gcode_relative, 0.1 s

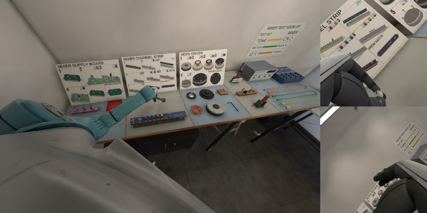R 438 -300 449, 0 100 10, 100 0 2, 96, tips 15 -12 123, 21 106 124, 4 106 125. L 512 377 92, 17 4 -98, -84 -52 -17, 2, tips 15 -34 124, 16 -58 125, 7 -44 66. Base. Head 35 50. Camera 96 44 640, 53 37 -77, 57 -82 0

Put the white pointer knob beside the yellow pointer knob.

T2 G91 G1 X-9.7 Y-23.9 Z3.3 A-1.4 B1.2 C3.4 S0.0
